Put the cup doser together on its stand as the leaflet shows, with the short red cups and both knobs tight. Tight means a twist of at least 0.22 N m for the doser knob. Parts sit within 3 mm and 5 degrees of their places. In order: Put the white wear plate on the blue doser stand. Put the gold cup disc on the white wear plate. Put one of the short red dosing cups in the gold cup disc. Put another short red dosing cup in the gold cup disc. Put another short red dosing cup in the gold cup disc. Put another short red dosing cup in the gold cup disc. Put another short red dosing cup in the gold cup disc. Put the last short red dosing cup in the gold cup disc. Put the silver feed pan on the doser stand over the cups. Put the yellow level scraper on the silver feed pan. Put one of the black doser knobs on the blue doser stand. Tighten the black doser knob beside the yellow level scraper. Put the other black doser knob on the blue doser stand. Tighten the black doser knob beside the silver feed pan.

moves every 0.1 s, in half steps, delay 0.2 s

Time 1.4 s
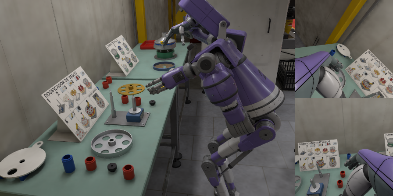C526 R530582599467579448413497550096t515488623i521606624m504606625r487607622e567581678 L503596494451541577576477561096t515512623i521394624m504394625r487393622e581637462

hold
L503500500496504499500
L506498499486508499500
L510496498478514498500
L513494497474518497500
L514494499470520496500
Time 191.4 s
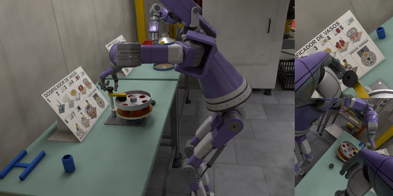C526 R506595659500600500477500403036t515521624i524572625m506572625r490540566e575574689 L438629558499600500596501472046t515483624i523420625m506423625r490460566e475561479

L543500517i500499500m500504500e496490517
L542500493500500500500i500498500m500505500
L539502478m500507499
L524502458i500499500m499508499
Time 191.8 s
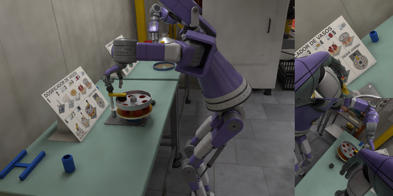C526 R506595659500600500477500403036t515521624i524572625m506572625r490540566e576573689 L443629566499600500596501472046t515483624i524426625m507419626r490460566e472560486

L510502441m498508499
L486502432m497503499
L470506439m498497501e533504447
L458504460m498496501e521502468
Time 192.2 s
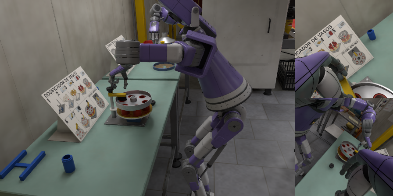C526 R506595660500600499477499403036t515521624i524572625m506572625r490540566e576574689 L450628562499600500595501470043t515483624i524424625m509427624r490460566e476561479

L452504483i500494501m500496501e504502495
L454502506i500491502
L461502522i501488502
L477502543i502489501
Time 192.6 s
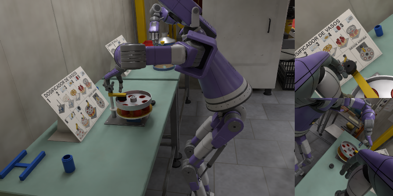C526 R506595659500600500477500403036t515521624i524572625m506572625r490540566e575574689 L443629551499600500596501472040t515483624i522431624m505425625r490460566e480562471

L494500557i502492500m500499500
L514500561i502497500
L525500554i501502500e479490550
L536500538i500505500
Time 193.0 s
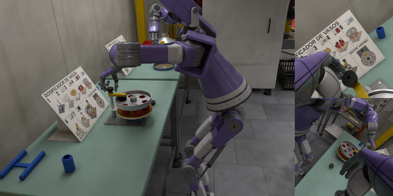C526 R506595659500600500477500403036t515521624i524572625m506572625r490540566e575574689 L438629558500600500596500472047t515483624i524418626m506424625r490460566e475561479

L542502519m501505500
L544502494i499503500m500506499
L539502478m500507499
L526500456m499508499
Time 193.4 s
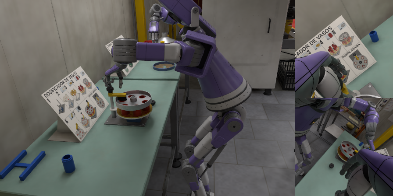C526 R506595659500600500477500403036t515521624i524572625m506572625r490540566e575574689 L444629567499600500596501472048t515483624i524422626m507418626r490460566e472560486

L507500441m499505499
L487502434e534506443
L470504442m498498500e532502451
L458504460i500498500m499497501
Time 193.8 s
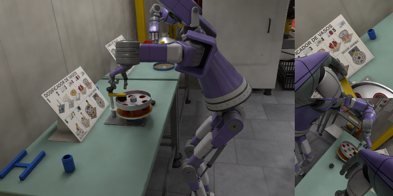C526 R506595659500600499477499403036t515521624i524572625m506572625r490540566e576574689 L450629562499600500596501471043t515483624i523423626m508427625r490460566e475561479

L452504483i500493500m500497501
L452502505i501491501m500497501
L458502522i502487501
L469502544i502487501m500499500
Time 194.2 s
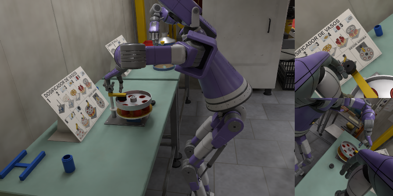C526 R506595659500600500477500403036t515521624i524572625m506572625r490540566e575574689 L443629551499600500596501472039t515483624i522432624m506425625r490460566e480562472

L479504560
L489502545i501497500
Li500504500
Li500505500
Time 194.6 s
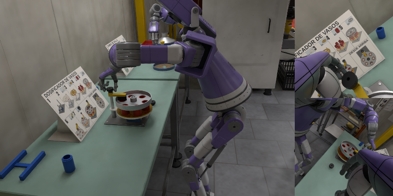C526 R506595659500600500477500403036t515521624i524572625m506572625r490540566e575574689 L437630559500600500596500472047t515483624i524418625m506424625r490460566e475562480

L500500497
Li500502500
hold
L500500500500480500500e493492518
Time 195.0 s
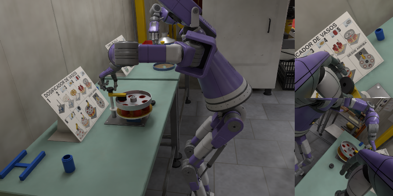C526 R506595659500600500477500403036t515521624i524572625m506572625r490540566e575574689 L436630561500600500596500472045t515483624i524422625m506423625r490460566e474562482

L498500499500436500500
L500500500500400500500e465492586
L500502503500384500500
L500500513499404502500e471502601
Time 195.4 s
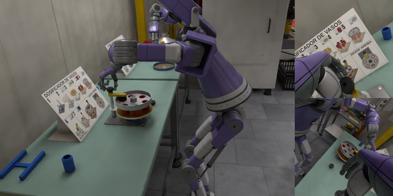C526 R506595659500600500477500403036t515521624i524572625m506572625r490540566e575574689 L436630561500600500600500491045t515483624i524423625m506423625r490460566e472561486

L502498538499448502500e481500586
L505496554e488500571
L513498550e494500552
L528502536
